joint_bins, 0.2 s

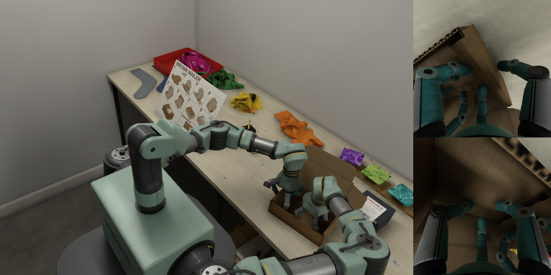R joints 89 26 -104 83 -116 66 123, 628 -88 23, 27 22 -94, -19 97 17, 41, tips 0 -26 146, 24 22 147, -23 13 146. L joints 82 8 -86 69 -135 104 128, 596 3 36, 7 -3 -100, -17 98 -4, 48, tips 0 38 141, 26 -16 133, -23 -14 133. Torso joints 331. Base. Camera -149 -433 984, 48 61 -63, 80 -60 3

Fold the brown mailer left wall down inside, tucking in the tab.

128 128 128 128 128 128 128 94 128 128 128 128 128 128 128 128 128 127 129 128 130 127 127 129 75 128 128 128 126 129 128 130 130 127 128 128 128 128
